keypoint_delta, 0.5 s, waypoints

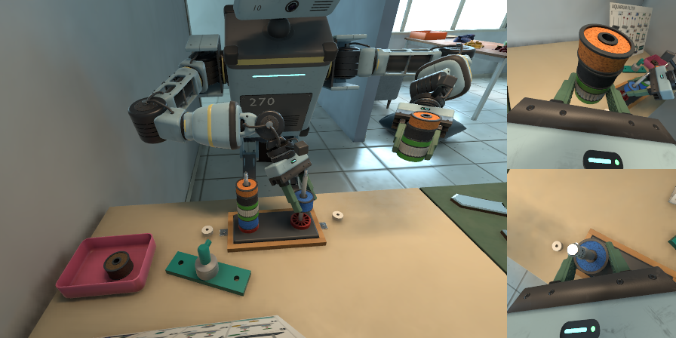R 119 411 462, 41 80 -43, -72 -1 -69, 52. L 343 270 467, -50 40 -77, -84 -1 54, 52. Base. Camera 511, -1 56 83, 100 2 0

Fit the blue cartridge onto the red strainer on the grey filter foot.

R500549500495501499503500504 L500500500504500497497500502 B500500500
